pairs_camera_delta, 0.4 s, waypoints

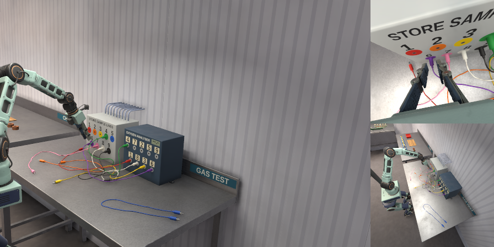R -590 76 2025, 24 77 59, 79 20 -58, 26. Base. Camera 741, 8 -97 -24

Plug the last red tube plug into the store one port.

position x=-67 y=+11 z=+81 rotation rx=-1.7 ry=-9.4 rz=-6.9 grip=-1 | base forward=+1 left=+0 turn_left=+0.0
